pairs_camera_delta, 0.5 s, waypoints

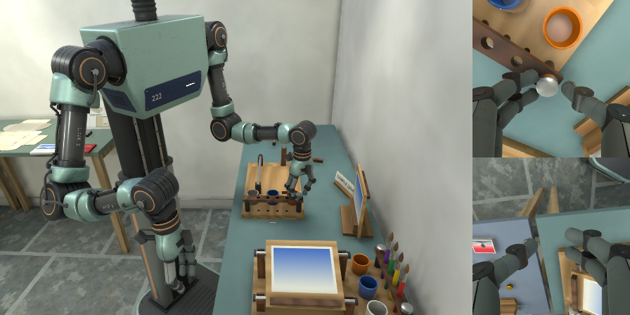R -119 273 715, 16 89 43, 17 -45 88, 29, tips 0 -24 146, 12 23 146, -12 23 146. L 229 128 1125, 6 87 48, 90 -26 35, 25, tips 0 20 144, 12 -22 147, -12 -22 147. Base. Camera 767, -6 -88 -48

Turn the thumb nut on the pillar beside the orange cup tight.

R: grip=+1 thumb thumb_x=+0 thumb_y=+0 thumb_z=+0 index index_x=+0 index_y=+0 index_z=+0 middle middle_x=+0 middle_y=+0 middle_z=+0 | L: position x=-3 y=+0 z=+1 rotation rx=-3.9 ry=-58.1 rz=-31.9 grip=+3 thumb thumb_x=+0 thumb_y=+2 thumb_z=+1 index index_x=+0 index_y=+0 index_z=+0 middle middle_x=+0 middle_y=-1 middle_z=-1 | base forward=+0 left=+0 turn_left=+0.0
